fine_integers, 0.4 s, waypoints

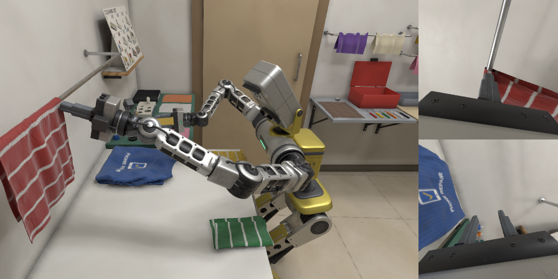R 565 -205 987, 100 2 -5, 4 1 100, 44. L 734 308 1271, 95 -6 31, 31 -2 -95, 0. Base. Camera 443 964 1526, -9 -87 -48, -100 9 2
56495,-20545,98742,12245,12645,11993,4399,73353,30812,127061,-9479,10094,-13975,0,0,0,0

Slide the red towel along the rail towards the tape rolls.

56489,-20547,98750,12270,12664,11981,4399,73933,32684,127144,-9476,10097,-13978,0,-4,-1,0
